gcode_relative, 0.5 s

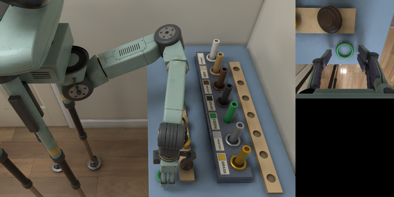R 545 -273 41, 0 0 -100, 0 -100 0, 70. Base. Camera 475 -631 901, 1 62 -78, 100 -1 0

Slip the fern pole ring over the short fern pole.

G91 G1 X-3.1 Y0.0 Z-18.4
